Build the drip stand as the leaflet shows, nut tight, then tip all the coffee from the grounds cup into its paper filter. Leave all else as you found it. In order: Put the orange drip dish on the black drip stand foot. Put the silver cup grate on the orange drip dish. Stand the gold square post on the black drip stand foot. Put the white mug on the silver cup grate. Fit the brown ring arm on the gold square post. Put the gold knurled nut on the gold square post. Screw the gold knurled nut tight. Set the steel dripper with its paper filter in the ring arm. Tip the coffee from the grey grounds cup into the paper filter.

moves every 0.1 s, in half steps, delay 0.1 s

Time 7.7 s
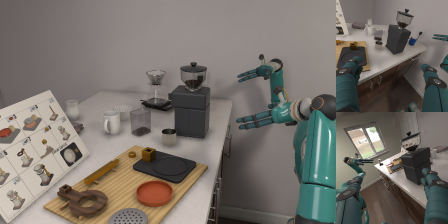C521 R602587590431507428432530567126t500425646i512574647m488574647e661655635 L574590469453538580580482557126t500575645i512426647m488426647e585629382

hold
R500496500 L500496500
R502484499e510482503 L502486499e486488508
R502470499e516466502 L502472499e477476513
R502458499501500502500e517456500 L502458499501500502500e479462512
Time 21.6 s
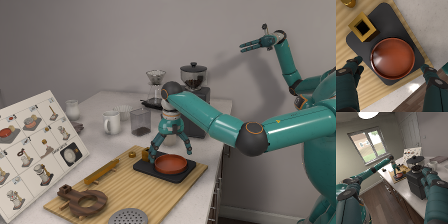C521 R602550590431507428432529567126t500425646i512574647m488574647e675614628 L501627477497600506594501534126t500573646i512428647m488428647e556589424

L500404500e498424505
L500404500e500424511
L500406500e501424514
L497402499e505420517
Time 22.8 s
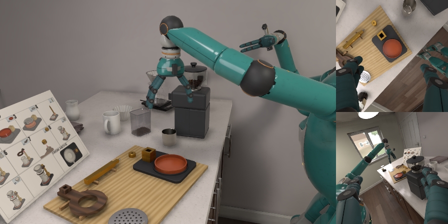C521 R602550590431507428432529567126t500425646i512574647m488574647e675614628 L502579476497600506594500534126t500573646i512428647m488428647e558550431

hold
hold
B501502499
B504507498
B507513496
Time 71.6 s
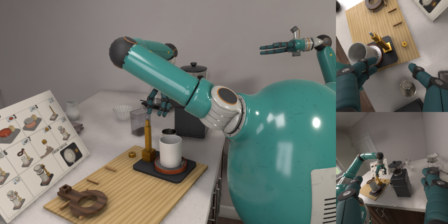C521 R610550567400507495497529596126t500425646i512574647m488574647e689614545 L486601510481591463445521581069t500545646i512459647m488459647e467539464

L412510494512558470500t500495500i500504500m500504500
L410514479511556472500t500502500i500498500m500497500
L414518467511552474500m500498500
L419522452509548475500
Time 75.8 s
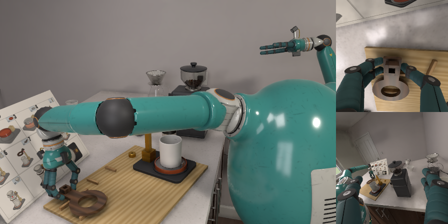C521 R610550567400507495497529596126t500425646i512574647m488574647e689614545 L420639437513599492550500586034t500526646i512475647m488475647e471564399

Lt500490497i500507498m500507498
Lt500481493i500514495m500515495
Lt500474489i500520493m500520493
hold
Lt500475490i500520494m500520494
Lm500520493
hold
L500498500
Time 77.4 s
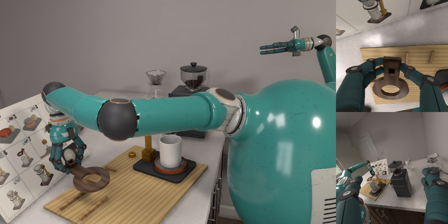C521 R610550567400507495497529596126t500425646i512574647m488574647e689614545 L424621450508600501559495580031t500524645i512476646m488476646e473565397

L529438585519520510500
L531438585518520508500
L535438583518520508500e488502518
L536438580519520510500
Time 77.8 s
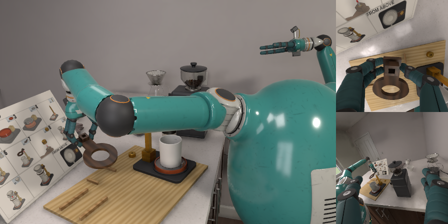C521 R610550567400507495497529596126t500425646i512574647m488574647e689614545 L431607469501599513572490569031t500524645i512476646m488476646e471564400

L539436577519520510500
L543436576519520510500
L549438575521520509500
L551438575521520509500
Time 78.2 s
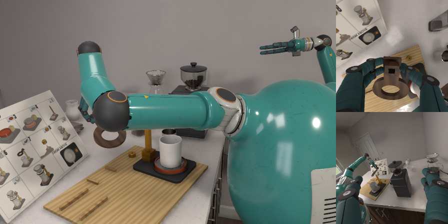C521 R610550567400507495497529596126t500425646i512574647m488574647e689614545 L440593486496596527582488556031t500524645i512476646m488476646e469563404

L553436569519520510500
L555436569519522510500
L559436567521522509500
L562436564521520509500
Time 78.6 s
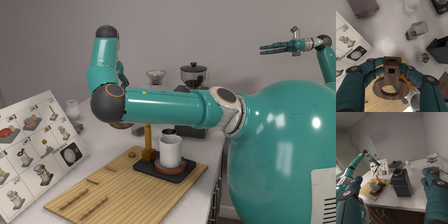C521 R610550567400507495497529596126t500425646i512574647m488574647e689614545 L452579502494591542591487540031t500524645i512476646m488476646e466560410

L564438559519520510500
L566438558519520510500
L569438557519520510500
L572438553519520510500
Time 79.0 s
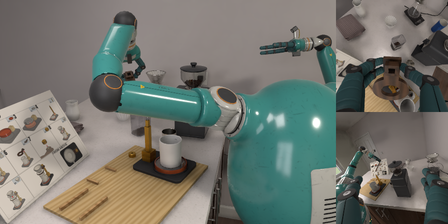C521 R610550567400507495497529596126t500425646i512574647m488574647e689614545 L466565515494583555596490525031t500524645i512476646m488476646e464555418

L575438550519520510500
L577440547519520510500
L573442544518520508500
L569450540516516507500e504470537
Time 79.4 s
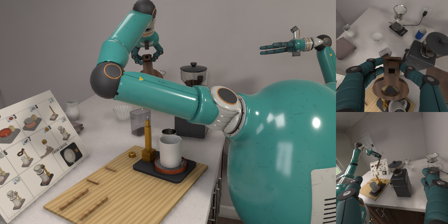C521 R610550567400507495497529596126t500425646i512574647m488574647e689614545 L482552526497574567599495509031t500524645i512476646m488476646e463550427

L555470519505504502500
L539496495494492496500
L518532469480478486500
L500554446469466482500
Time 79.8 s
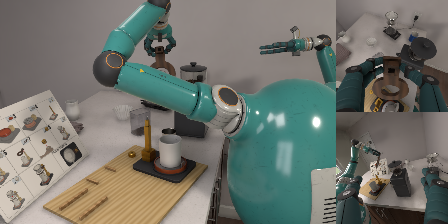C521 R610550567400507495497529596126t500425646i512574647m488574647e689614545 L493548528498574567599495509031t500524645i512476646m488476646e463544434

L492568435462460479500
L490572431459458477500
L488574432459456477500
L488574430459456477500
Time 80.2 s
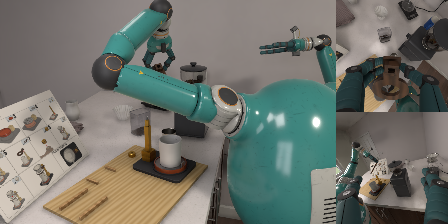C521 R610550567400507495497529596126t500425646i512574647m488574647e689614545 L491563513494591542590486541031t500524645i512476646m488476646e463546432

L488574432459458477500
L488574430459458477500
L486574430460458479500
L487572434462458479500
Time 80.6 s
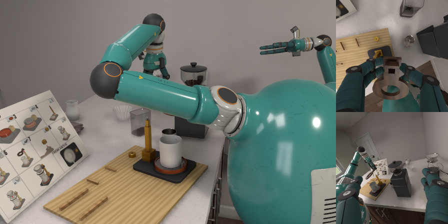C521 R610550567400507495497529596126t500425646i512574647m488574647e689614545 L489580497502599512569490571031t500524645i512476646m488476646e462550427

L490560446467466483500
L491542461476476488500e499518486
L496522480487488494500
hold
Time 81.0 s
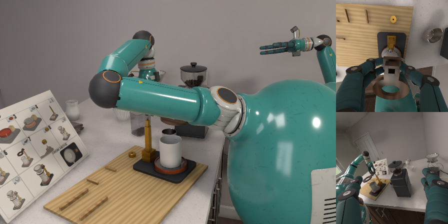C521 R610550567400507495497529596126t500425646i512574647m488574647e689614545 L487592486513599492551500586031t500524645i512476646m488476646e463554421

hold
hold
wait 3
L494502502499500498500
L487506505497500499500
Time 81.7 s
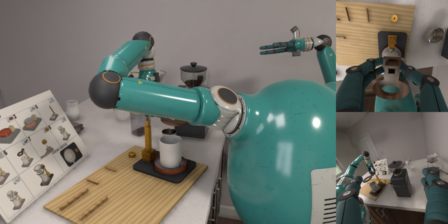C521 R610550567400507495497529596126t500425646i512574647m488574647e689614545 L487592486513599492550500586031t500524645i512476646m488476646e463555421

L480510508495502498500
L476512509495502498500
L481516507
L491520504
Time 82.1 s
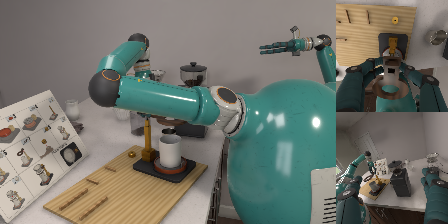C521 R610550567400507495497529596126t500425646i512574647m488574647e689614545 L483594488515598489551502586031t500524645i512476646m488476646e462554423

L496518501
L500512500
L500506500
Lt500476491i500520493
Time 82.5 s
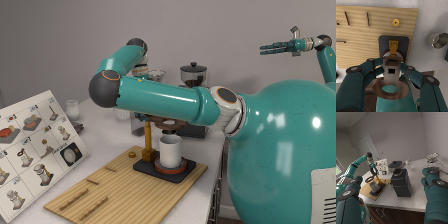C521 R610550567400507495497529596126t500425646i512574647m488574647e689614545 L482597488514598489551502586031t500524645i512476646m488476646e462554423

hold
hold
L500500500
L500504500
L500506500
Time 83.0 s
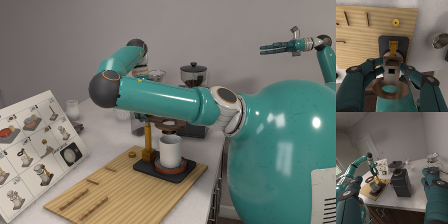C521 R610550567400507495497529596126t500425646i512574647m488574647e689614545 L482598488514598489551502586031t500524645i512476646m488476646e462555423

L500510500498502501500
L500512500
L500512500
L502510499
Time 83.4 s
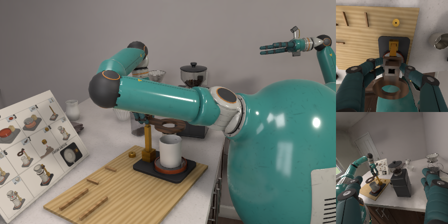C521 R610550567400507495497529596126t500425646i512574647m488574647e689614545 L482600488514598488552503585031t500524645i512476646m488476646e462555423

L502510499
L500512500
L500512500
L500510500
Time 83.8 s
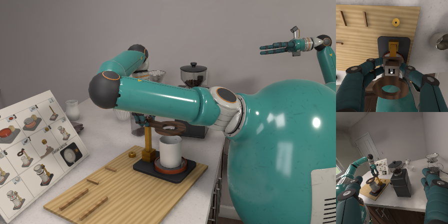C521 R610550567400507495497529596126t500425646i512574647m488574647e689614545 L482603488514598488552503585031t500524645i512476646m488476646e462555422

L500510500
L500512500
L501512502
L500512500
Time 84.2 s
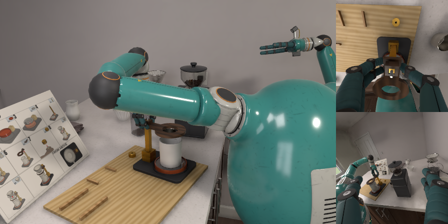C521 R610550567400507495497529596126t500425646i512574647m488574647e689614545 L482605488514598488552503586031t500524645i512476646m488476646e462555422

L500500500
hold
hold
L499500498
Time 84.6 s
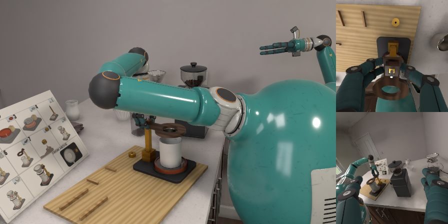C521 R610550567400507495497529596126t500425646i512574647m488574647e689614545 L482605489514598488552503585031t500524645i512477646m488477646e462555422

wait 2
Lt500485495i500512496m500512496
Lt500497500i500502500m500502500
Lt500501500i500499500m500499500
Lt500502500i500498500m500498500
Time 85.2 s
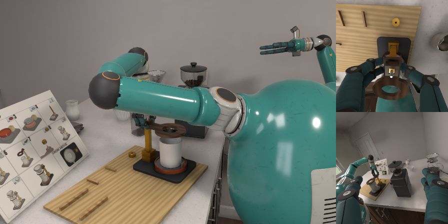C521 R610550567400507495497529596126t500425646i512574647m488574647e689614545 L482605488514598488552503585032t500525645i512476646m488476646e462555422

Lt500503500i500497500m500497500
Lt500504500i500496500m500495500
Lt500505500i500496500
Lt500503500
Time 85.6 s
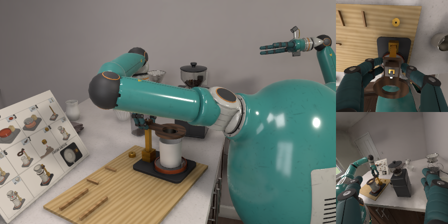C521 R610550567400507495497529596126t500425646i512574647m488574647e689614545 L482605488514598488552503585038t500528645i512473646m488473647e462555422

hold
Li500499500
L501494502t500501500i500499500m500499500
L497480503
L493464505500502500500
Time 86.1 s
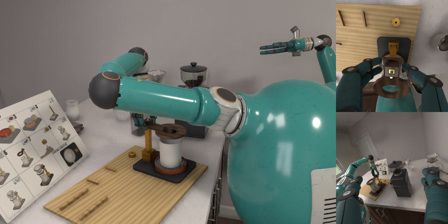C521 R610550567400507495497529596126t500425646i512574647m488574647e689614545 L482604489514598488552503585044t500531645i512470646m488470647e462555422

L488450509500506500500
L479446517503514501500t500502500i500497500m500498500
L463460527505528502500
L451480534508544503500i500498500
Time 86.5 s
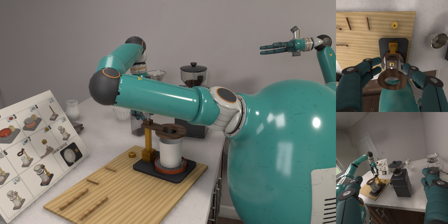C521 R610550567400507495497529596126t500425646i512574647m488574647e689614545 L479594491513598488556502583046t500532645i512469646m488469647e462553425

L444504537508558503500
L446526536510566505500
L454550531513570506500
L466568522513566506500
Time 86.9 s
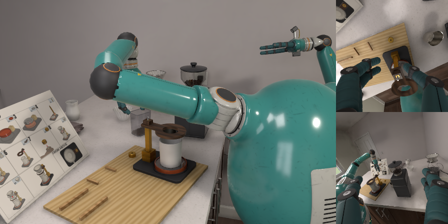C521 R610550567400507495497529596126t500425646i512574647m488574647e689614545 L468594498507599491584499554049t500534645i512467646m488468647e461552431

L477582513510556505500
L491590506508546503500
L505594496505532502500
L512590491504520500500
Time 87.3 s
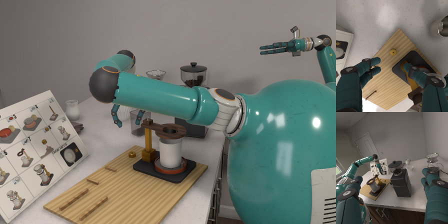C521 R610550567400507495497529596126t500425646i512574647m488574647e689614545 L462611502501600497599500514049t500534645i512467646m488468647e461554429

L512570491504512500500
L510546492503508501500
L505522496
L502506499
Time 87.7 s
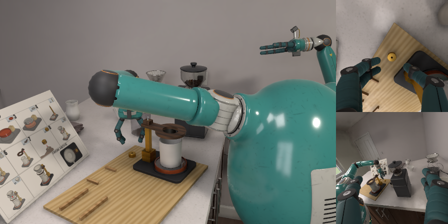C521 R610550567400507495497529596126t500425646i512574647m488574647e689614545 L465627501500600499600500502049t500534645i512467646m488468647e461555428

hold
hold
L498508501t500495500i500505500m500505500
L498520501
L498532501502498499500t500495500m500505500
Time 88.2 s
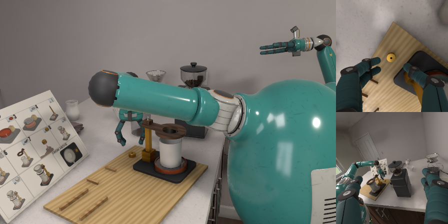C521 R610550567400507495497529596126t500425646i512574647m488574647e689614545 L465629501500600500600500502048t500533645i512468646m488468647e460555428

L497540499i500501500m500502500
L497540499t500494499i500505499m500505499
L498534501t500498500i500501500m500501500
L500524500t500501500
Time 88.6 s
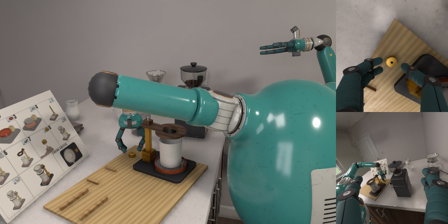C521 R610550567400507495497529596126t500425646i512574647m488574647e689614545 L464636501500600500600500503038t500528645i512472646m488473646e460556429

L500516500t500502501
L500508500
hold
hold
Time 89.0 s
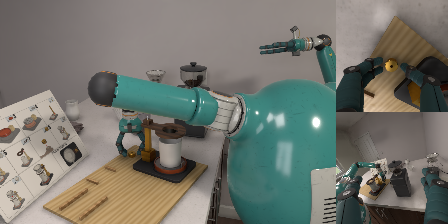C521 R610550567400507495497529596126t500425646i512574647m488574647e689614545 L464640501500600500600500503037t500528646i512473646m488474647e459557431

Lt500495499i500504500m500504500
Lt500494499m500505500
Lt500494500i500504500
Lt500495500i500504500m500505500
Lt500496500i500504500m500505500
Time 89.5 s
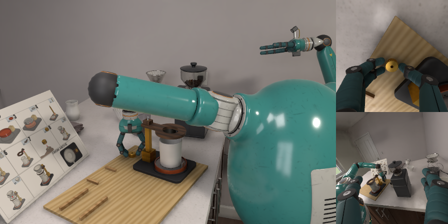C521 R610550567400507495497529596126t500425646i512574647m488574647e689614545 L464640501500600500600500503028t500522645i512477646m488478646e459557431

Lt500495500i500504500m500505500
Lt500495500i500504500m500505500
Lt500501500i500504500m500502500
Lt500501500i500504501m500500499
Lt500498499i500499500m500502499
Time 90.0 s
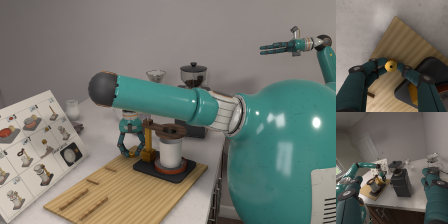C521 R610550567400507495497529596126t500425646i512574647m488574647e689614545 L464640501500600500600500503020t500519646i512481646m488482647e459557431

Lt500492498i500502499m500505499
Lt500488496i500505498m500508498
Li500506498
Li500507498
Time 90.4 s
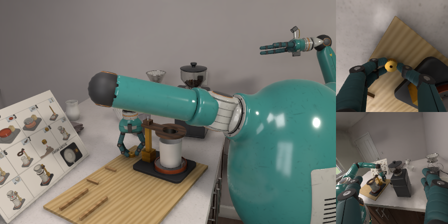C521 R610550567400507495497529596126t500425646i512574647m488574647e689614545 L464640501500600500600500503018t500518645i512482646m488482647e459557431

Lm500509498
Lm500509497
hold
L500498500
L500486500
L500470500
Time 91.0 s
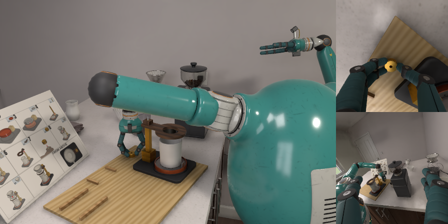C521 R610550567400507495497529596126t500425646i512574647m488574647e689614545 L464640501500600500600500503017t500517645i512482646m488483647e459557431

L500450500
L499432503
L497416503
L494410502499498498500
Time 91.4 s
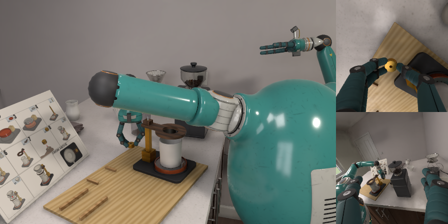C521 R610550567400507495497529596126t500425646i512574647m488574647e689614545 L464628501500600501600500503017t500517645i512482646m488483647e460556428

L496408501499490498500t500490496i500507497
L498410501500476500500t500489496i500508497m500510497
L504412500500456500500t500487495i500509496m500511496
L507418497498438501500i500509497
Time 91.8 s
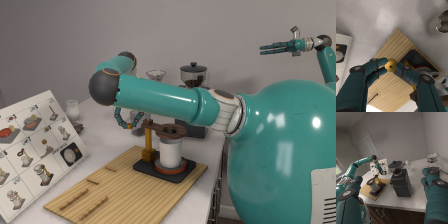C521 R610550567400507495497529596126t500425646i512574647m488574647e689614545 L463607501500600501599500516017t500517645i512483646m488483647e461554426

L511428496498424501500
L517436493500414500500
L519446493501410502500
L520460492501408502500
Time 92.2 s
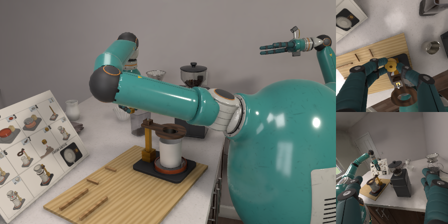C521 R610550567400507495497529596126t500425646i512574647m488574647e689614545 L466592500500600501573500568017t500517645i512483646m488483647e462552427

L524478491500408500500
L527492492500410500500
L529502491500410500500
L531506490500408500500
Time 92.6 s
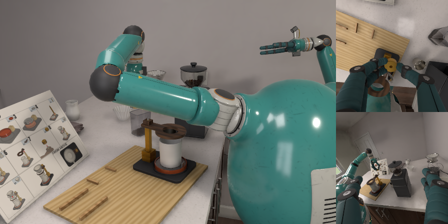C521 R610550567400507495497529596126t500425646i512574647m488574647e689614545 L472588498499600500514500599017t500517645i512483646m488483647e462552427

L531508490500408500500
L531508490500408500500
L531508490502410499500
L529508491502412499500
